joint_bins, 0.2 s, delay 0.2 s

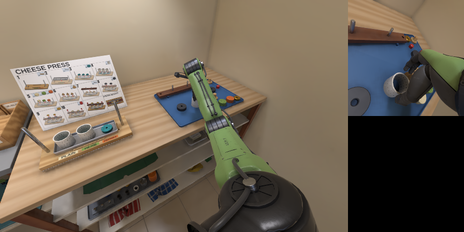R joints 49 41 74 -103 34, 553 -562 936, -11 -5 -99, 44 -90 0, 66, tips 15 6 124, 24 87 126, 6 88 126, -10 40 66. Torso joints 588. Base. Head -38 41. Camera 116 -52 1352, 59 -46 -66, -61 -79 0

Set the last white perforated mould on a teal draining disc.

126 128 128 130 129 177 128 128 128 128 128 128 128 128 128 128 128 128 128 128 128 128 128 128
